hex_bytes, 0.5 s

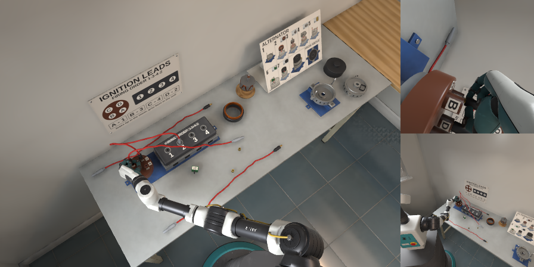R -321 1238 454, 1 36 93, -100 -1 1, 2, tips 12 35 105, 18 59 109, 7 45 62, -10 43 56, -22 42 50. Base. Camera 1374, -1 90 43, 100 1 0

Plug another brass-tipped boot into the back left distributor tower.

8C67DF82C7FE8DF807FFF800800800800800800800800800800800800800800800800800800
